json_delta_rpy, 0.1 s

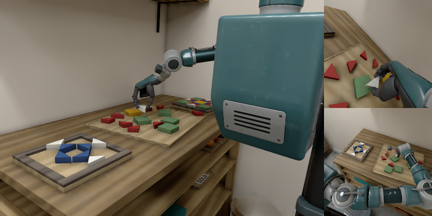R 597 -194 75, 3 1 -100, 92 39 3, 25, tips 15 27 124, 24 68 126, 6 66 125, -10 41 61, -21 40 55. Base. Camera -108 495 330, 64 -73 -26, -74 -67 5

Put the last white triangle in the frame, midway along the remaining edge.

{"arm": {"position": {"x": -7.3, "y": 26.0, "z": 3.2}, "rotation": {"roll": 0.0, "pitch": 0.0, "yaw": 0.7}, "grip": 0.11}}
